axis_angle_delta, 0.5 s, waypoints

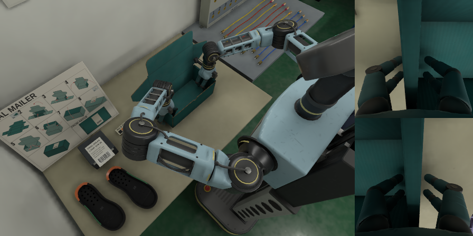R 480 -140 839, 0 0 -100, 0 -100 0, 40, tips 19 -28 131, 19 28 131, -19 28 131, -19 -28 131. L 480 144 839, 0 1 -100, 0 -100 -1, 40, tips 19 28 131, 19 -28 131, -19 -28 131, -19 28 131. Base. Camera 87 436 1722, 35 -33 -88, -70 -72 -1

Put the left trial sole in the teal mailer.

right position: -0.6 -0.5 10.3; gripper: 3.3; thumb: 0.0 0.4 0.0; index: 0.0 -0.5 0.0; middle: 0.0 -0.5 -0.1; ring: 0.0 0.5 0.0
left position: -0.6 0.7 9.9; gripper: 5.4; thumb: 0.0 1.2 0.0; index: 0.0 -1.2 0.0; middle: 0.0 -1.2 0.0; ring: 0.0 1.2 0.0
base: 0.0 0.0 0.0
